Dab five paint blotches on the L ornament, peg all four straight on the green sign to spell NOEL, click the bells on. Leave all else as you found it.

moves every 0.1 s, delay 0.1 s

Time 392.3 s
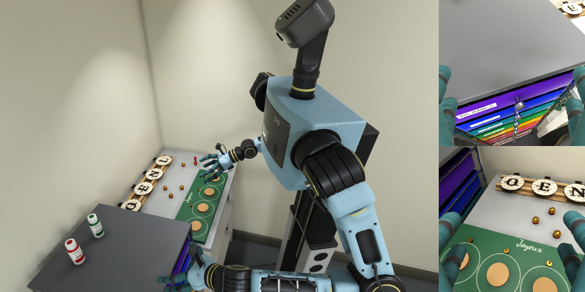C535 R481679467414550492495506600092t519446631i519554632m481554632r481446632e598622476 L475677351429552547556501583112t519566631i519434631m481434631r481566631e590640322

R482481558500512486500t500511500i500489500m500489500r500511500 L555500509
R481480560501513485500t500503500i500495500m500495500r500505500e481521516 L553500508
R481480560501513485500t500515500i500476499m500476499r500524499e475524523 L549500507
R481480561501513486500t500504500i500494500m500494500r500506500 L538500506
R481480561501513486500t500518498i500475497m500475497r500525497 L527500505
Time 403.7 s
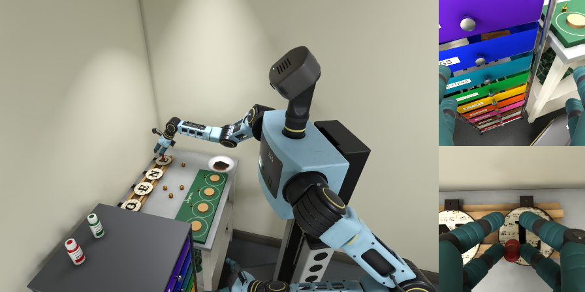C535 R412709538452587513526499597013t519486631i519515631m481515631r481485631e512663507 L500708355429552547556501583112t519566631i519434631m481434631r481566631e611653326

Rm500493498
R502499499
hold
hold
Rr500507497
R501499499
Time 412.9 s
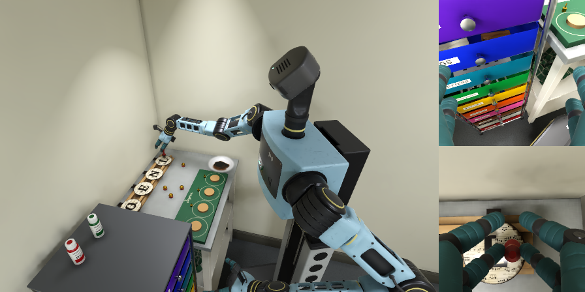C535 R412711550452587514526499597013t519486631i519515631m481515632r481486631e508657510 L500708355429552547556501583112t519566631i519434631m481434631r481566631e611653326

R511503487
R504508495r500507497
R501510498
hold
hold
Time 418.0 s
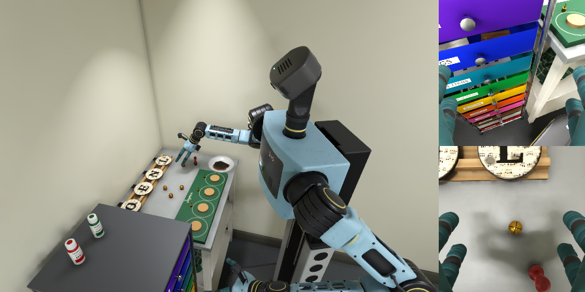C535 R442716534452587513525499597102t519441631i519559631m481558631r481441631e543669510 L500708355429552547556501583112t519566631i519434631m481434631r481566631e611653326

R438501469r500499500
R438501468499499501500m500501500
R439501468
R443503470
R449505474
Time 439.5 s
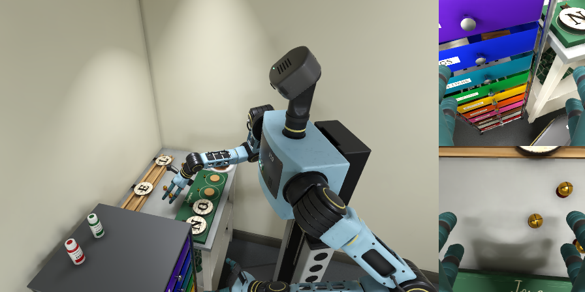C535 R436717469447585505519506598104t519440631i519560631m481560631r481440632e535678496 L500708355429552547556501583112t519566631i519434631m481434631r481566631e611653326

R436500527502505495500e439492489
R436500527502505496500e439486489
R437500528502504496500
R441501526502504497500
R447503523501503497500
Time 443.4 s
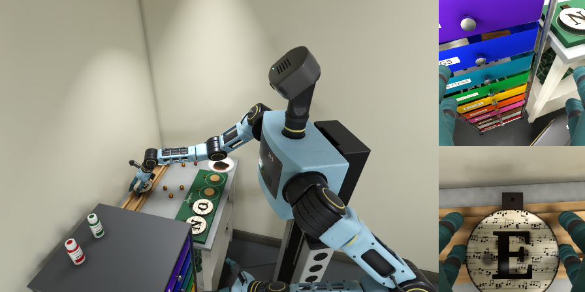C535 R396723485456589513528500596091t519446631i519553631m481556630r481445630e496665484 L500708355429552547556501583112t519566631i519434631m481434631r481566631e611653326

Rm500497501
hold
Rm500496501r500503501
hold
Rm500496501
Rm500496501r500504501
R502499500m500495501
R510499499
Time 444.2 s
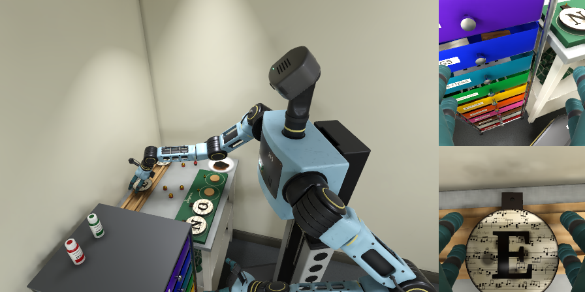C535 R396721485456589513528500596092t519446631i519554631m481556631r481445631e496665484 L500708355429552547556501583112t519566631i519434631m481434631r481566631e611653326

R521499498500499500500
R538499496501498501500m500495501r500505501e536519520
R551498494501496501500
R561499492500495501500m500494501
R565499491500495501500
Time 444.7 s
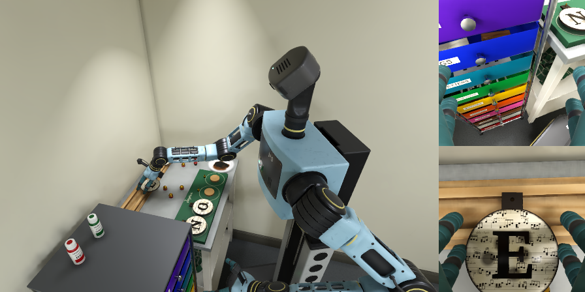C535 R411720484454588512525500597092t519446631i519554631m481555631r481445631e512673492 L500708355429552548556501583112t519566631i519434631m481434631r481566631e611653326

R567499491500495501500
R567499491500495500500r500506501e559504523
R567498491500495500500m500494501e559498522
R567498491500495500500m500493501e559494521
R568499491500495500500e560490518
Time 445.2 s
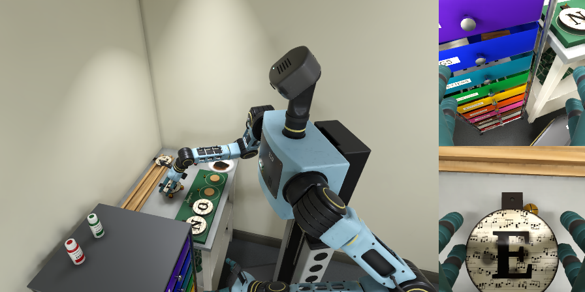C535 R440719480451587509518500598092t519446631i519554631m481555631r481445631e538675502 L500708355429552548556501583112t519566631i519434631m481434631r481566631e611653326

R567499491500495500500e560485515
R567499491500496501500r500507502e561480512
R567499491500496501500e560475509
R564499491500496501500e558471507
R559499492500496500500m500493501
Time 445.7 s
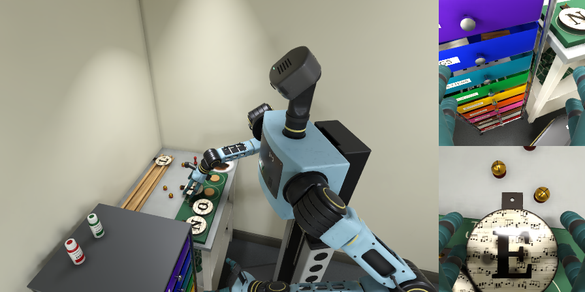C535 R468719476449586506511500599092t519446631i519554631m481555631r481445631e564666507 L501708355429552548556501583112t519566631i519434631m481434631r481566631e611653326

R547501494500497500500
R534503496m500492501r500508501
R519503498
R508503499500499499500
hold
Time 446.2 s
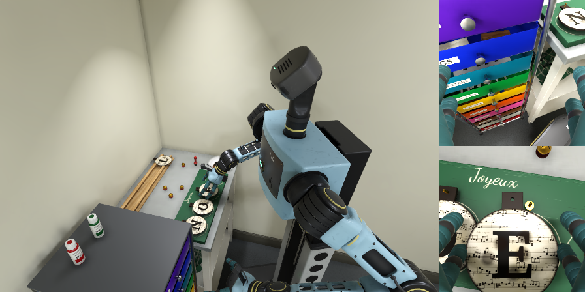C535 R482719475448586504508500600092t519446631i519554631m481555631r481445631e577658506 L501708355429552548556501583112t519566631i519434631m481434631r481566631e611653326

hold
hold
hold
R500499507r500508500
R501500514501499499500m500491501r500509500
R501501517
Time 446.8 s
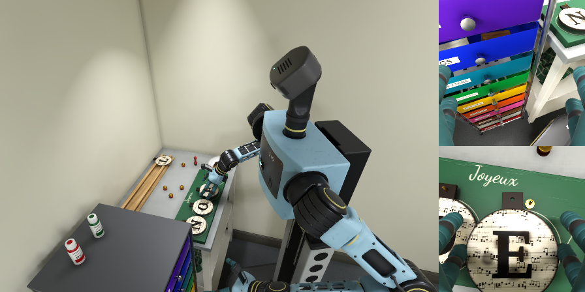C535 R482719476449586504507500600092t519446631i519554631m481555631r481445631e577657508 L501708355429552547556501583112t519566631i519434631m481434631r481566631e611653326

R501502514
R500502509500500500500e499494506
R500503504
R500504501r500509502
R500506500
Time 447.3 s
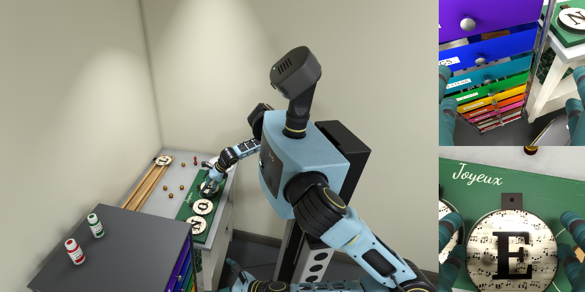C535 R482720480450586504507500600092t519446631i519554631m481555631r481445630e577655510 L501708355429552547556501583112t519566631i519434631m481434631r481566631e611653326

R500507500
R499508500m500491501
R500509500
R500509500t500495500i500505500m500495502r500505502
R500506499m500496502r500504502
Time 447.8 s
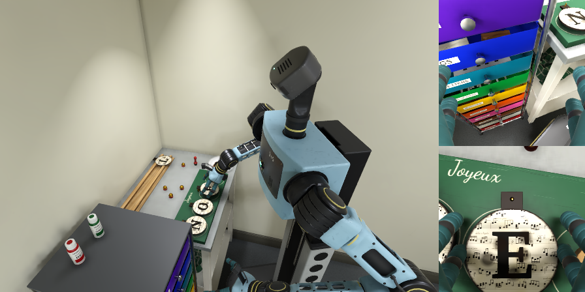C535 R482724480450586504507500600092t519446631i519554631m481555631r481445631e577656509 L501708355429552547556501583112t519566631i519434631m481434631r481566631e611653326

Ri500504500m500497502
R500501500t500499500m500497501r500503502
R500500500499500500500m500497501
R500498501496500500500m500498501r500502501
R500496502492500500500r500502501
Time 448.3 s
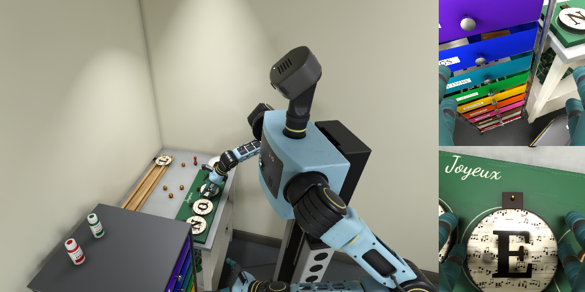C535 R482725480450586502507501600102t519441631i519559631m481556632r481444632e577656509 L501708355429552547556501583112t519566631i519434631m481434631r481566631e611653326

R500496502491500500500r500501500
R499496501492500501500m500499500
R499498498r500500499
R499499496
R499500494m500500499r500499500
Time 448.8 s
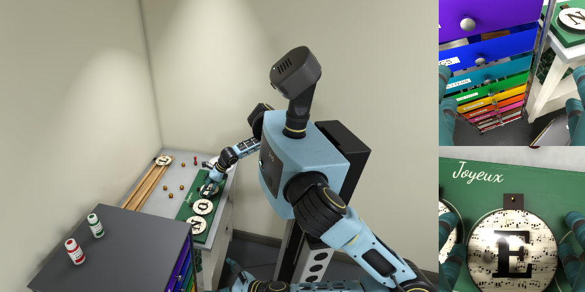C535 R482723480449586494507511599102t519441631i519559631m481556632r481444632e577653511 L501708355429552547556501583112t519566631i519434631m481434631r481566631e611653326

R498499494r500499500
R498499495m500502499r500498499e496502501
hold
R499500498m500502500
R500500499r500499500
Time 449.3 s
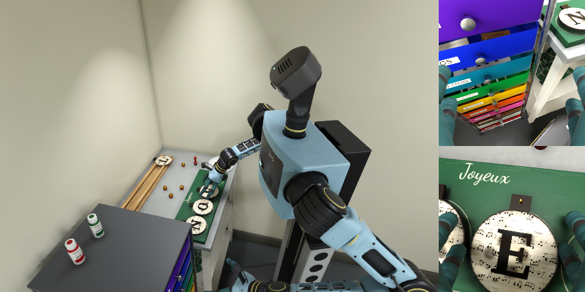C535 R482723478449586494507511599102t519441631i519559631m481558631r481442631e576654511 L501708355429552547556501583112t519566631i519434631m481434631r481566631e611653326

hold
hold
R499490501
R495481504t500499500i500501500m500501500r500499500
R483478516501501500500
R469483529502502500500m500501500r500499500e477498518
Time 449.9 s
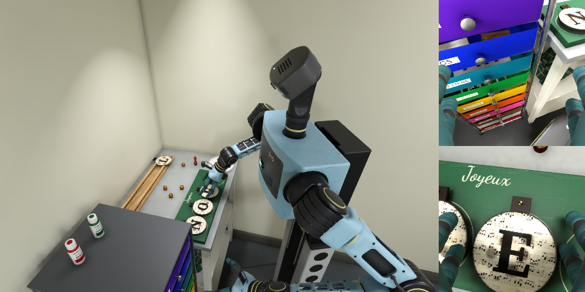C535 R481720479449586494507511599102t519441631i519559631m481559631r481441631e576653512 L501708355429552547556501583112t519566631i519434631m481434631r481566631e611653326

R457490540502504501500e467501520
R451495545502504501500
R449498547503504501500
R449499548503504501500
R450499548503504502500e460500513
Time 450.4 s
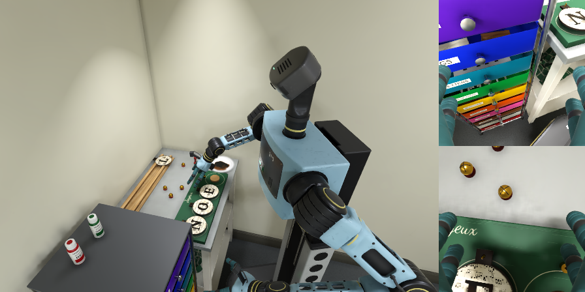C535 R464716494448586498511508599104t519440631i519560631m481560631r481440631e563653520 L501708355429552547556501583112t519566631i519434631m481434631r481566631e611653326

R450499548503504502500e459498512
R450499548503504502500e458497510
R450500548504505502500e457497506
R450500548503505502500e456499502
R451500548503504502500
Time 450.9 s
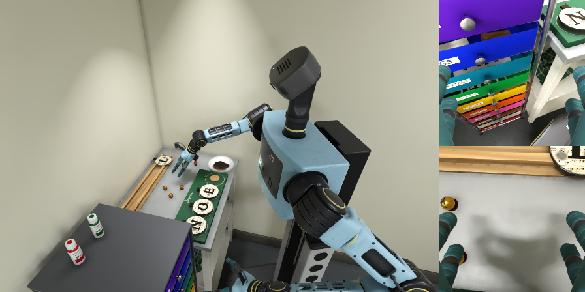C535 R440716517447584506517504598104t519440631i519560631m481560631r481440631e541652525 L500708355429552547556501583112t519566631i519434631m481434631r481566631e611653326

R451500548503504502500
R451500547504504501500
R454502544503504501500
R459504539503503501500
R468507530
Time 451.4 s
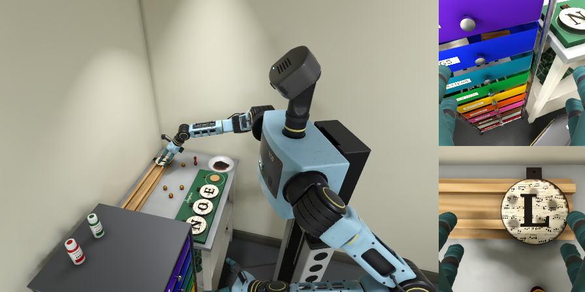C535 R419717538446583512523502597104t519440631i519560631m481560631r481440631e520655519 L500708355429552547556501583112t519566631i519434631m481434631r481566631e611653326

R477508521
R487506510
R495503503
hold
R501500499
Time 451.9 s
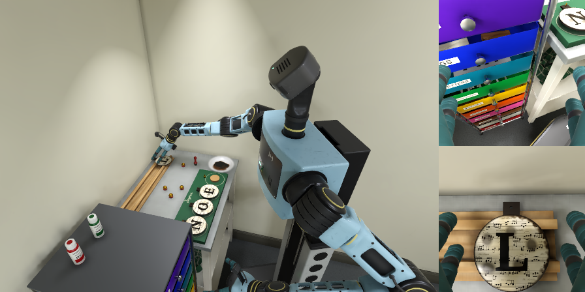C535 R410719545446583513524500597104t519440631i519560631m481560631r481440631e511655514 L500708355429552547556501583112t519566631i519434631m481434631r481566631e611653326

hold
hold
R501505499
R501511498500500501500
R501515498
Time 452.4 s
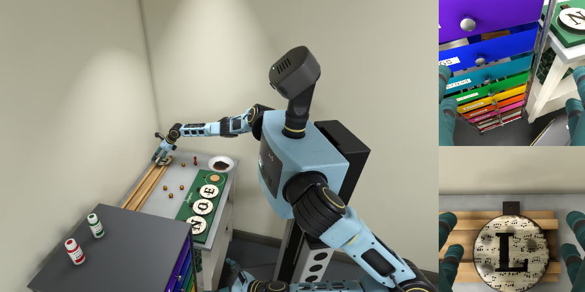C535 R410721545446583513524500597104t519440631i519560631m481560631r481440631e510656513 L500708355429552547556501583112t519566631i519434631m481434631r481566631e611653326

R502515499
R502513499
R501511500
R501507500
R501503499
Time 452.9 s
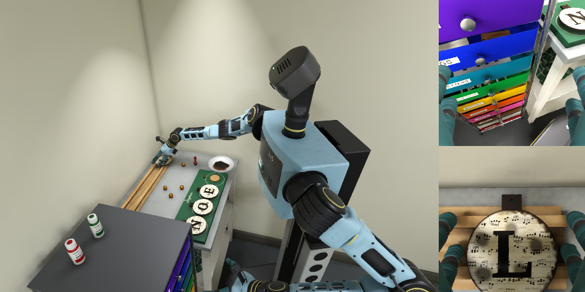C535 R411727545445582513524500597104t519440631i519560631m481560631r481440631e509657511 L500708355429552547556501583112t519566631i519434631m481434631r481566631e611653326

hold
Rt500505500i500495500m500495500r500505500
hold
Rt500505500m500495500r500505500
Rt500504501i500494501m500494501r500506501
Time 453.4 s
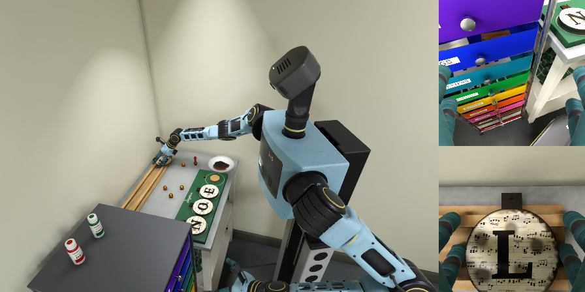C535 R411727545445582513524500597095t519444631i519556631m481556631r481444631e508657510 L500708355429552547556501583112t519566631i519434631m481434631r481566631e611653326

R501498500t500510501i500484502m500482502r500517502
R501492500t500500499i500499500m500498500r500502500
R501485500t500498499i500503499
R501480499
R501481499
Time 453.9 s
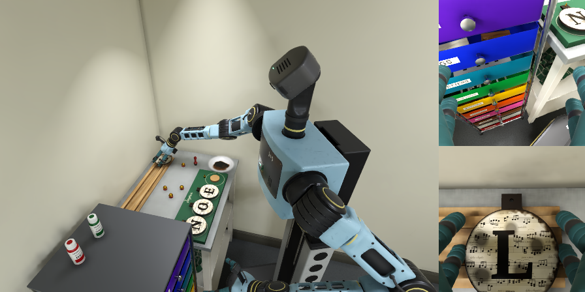C535 R411724545445582514524500597089t519447631i519552632m481556631r481444631e510657512 L500708355429552547556501583112t519566631i519434631m481434631r481566631e611653326

R501487499t500499500m500497500r500503500
Rm500497501
hold
Rm500496501r500504501
hold
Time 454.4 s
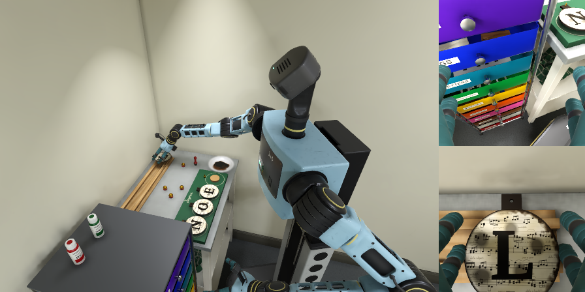C535 R411721545445582513524500597091t519446631i519554631m481556631r481445630e511656514 L500708355429552547556501583112t519566631i519434631m481434631r481566631e611653326

hold
Rr500504501
R501498499m500495501
Rr500505501
R501497500
R501498500m500495501
hold
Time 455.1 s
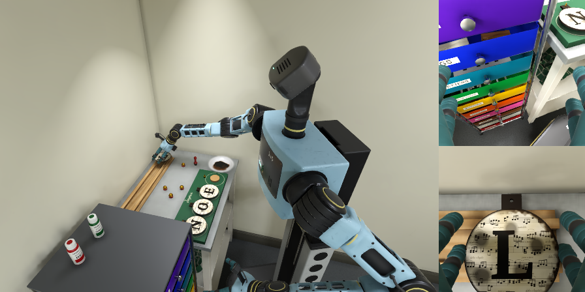C535 R411720545445583513524500597091t519446631i519554631m481555631r481445631e511656514 L500708355429552547556501583112t519566631i519434631m481434631r481566631e611653326

Rm500494501
Rr500506501
Rr500506502
R506497498m500494501
R514495494
R527491490501499501500m500493501r500507501
R540487484501498501500e551488529
R551485479500497502500
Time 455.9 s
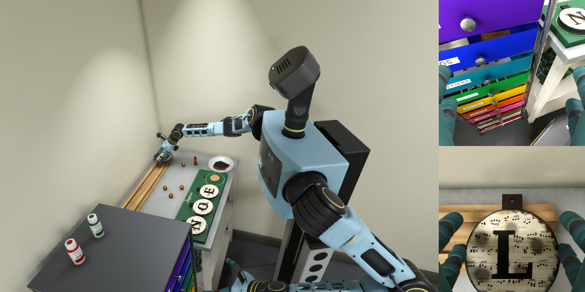C535 R416719543445582514524499597092t519446631i519554631m481555631r481445631e522655520 L500708355429552548556501583112t519566631i519434631m481434631r481566631e611653326

R557486473500496501500
R560489470499495501500
R561492470499495501500r500507501
R562495472499496501500m500492501
R562496474500496501500
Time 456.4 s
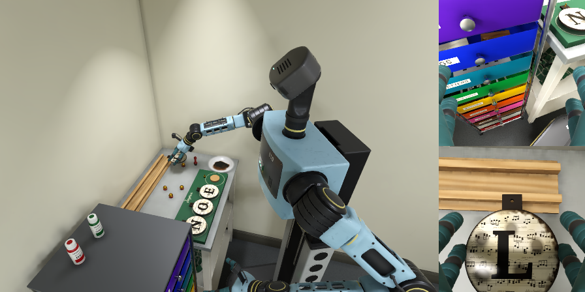C535 R441714532442581511518500598092t519446631i519554631m481555631r481445631e549648527 L500708355429552548556501583112t519566631i519434631m481434631r481566631e611653326

R562498475501496501500r500508501e565504479
R562499475501496501500e567510466
R562502475501497501500e567515453
R562506475500497501500e564516442
R560510476500497501500e558512437
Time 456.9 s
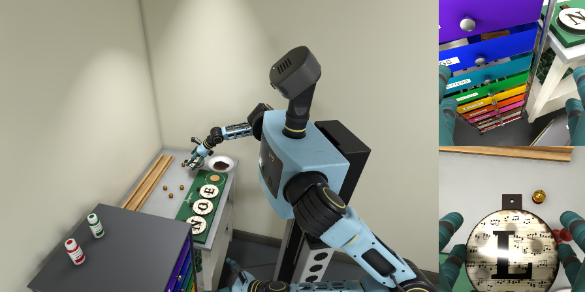C535 R467714522440579508513499599092t519446631i519554631m481555631r481445631e577652512 L501708355429552547556501583112t519566631i519434631m481434631r481566631e611653326

R557512477500497501500e551507435
R548513480500497501500m500491501r500509500e539503441
R536512484m500491502e527502451
R523509490e515501467
hold
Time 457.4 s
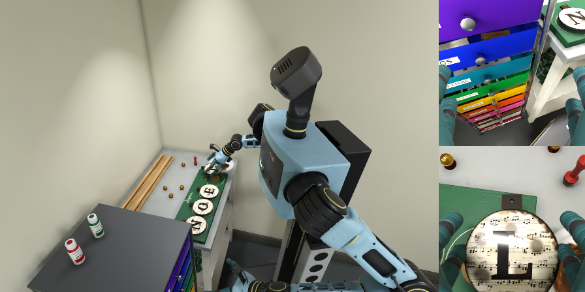C535 R489718513438578506509499600092t519446631i519554631m481555631r481446630e593654489 L501708355429552547556501583112t519566631i519434631m481434631r481566631e611653326

Rr500509501
Rr500509502
R500501500m500490501
hold
R500500498
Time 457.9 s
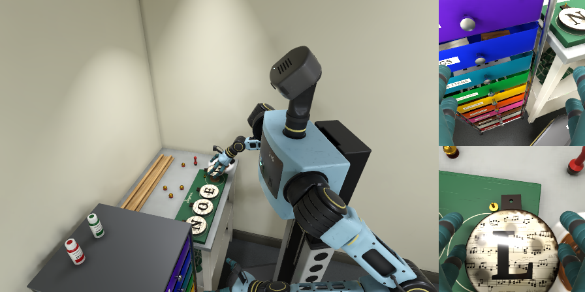C535 R490719512438578506509500600092t519446631i519554631m481555631r481445631e594654487 L501708355429552547556501583112t519566631i519434631m481434631r481566631e611653326

R498500492500500501500e500506488
R497501486r500510502e499512477
R496502483e498514473
R497503485r500511502e497512476
R498503491e497509482
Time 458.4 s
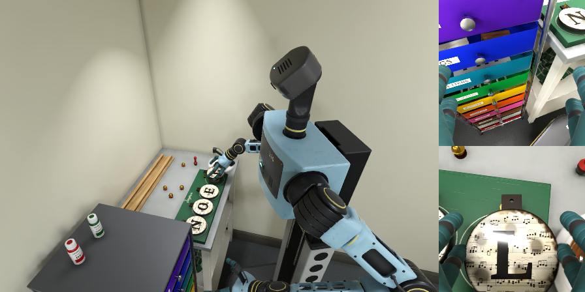C535 R490720508437578506509500600092t519446631i519554631m481554631r481445631e594657481 L501708355429552547556501583112t519566631i519434631m481434631r481566631e611653326

R499504496e497507487
R500505499e498505492
R500506500m500490501
R500507500
R499508500r500511502
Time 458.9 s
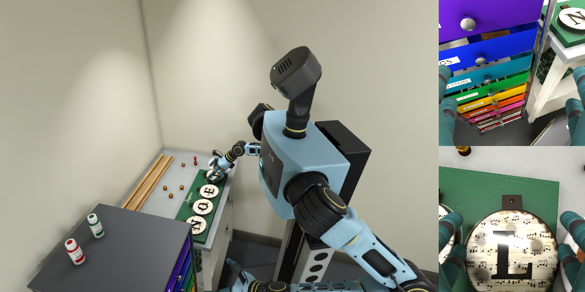C535 R489722507437578506509500600092t519446631i519554631m481555631r481445631e592660476 L501708355429552547556501583112t519566631i519434631m481434631r481566631e611653326

R499509500
R499509500t500495500i500505500m500494502r500507502
R500506500m500495502r500506502
Rm500496502r500505502
Rt500499500m500496502r500505502
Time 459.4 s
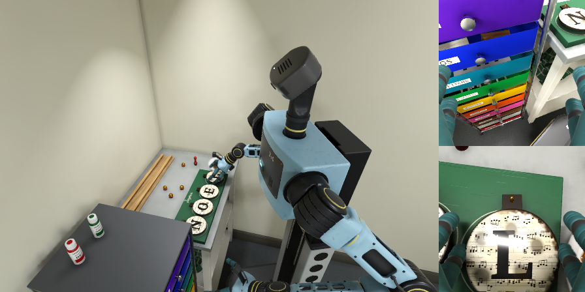C535 R489725506437578506509500600101t519441631i519558631m481555632r481445632e592661476 L501708355429552547556501583112t519566631i519434631m481434631r481566631e611653326

R500501500499500500500m500497502r500504502
R499498501496500501500m500497501r500504501
R499495502492500501500m500497501r500503501
R499494502491500501500m500497500r500502500
R499496501493500501500m500498500e499500505
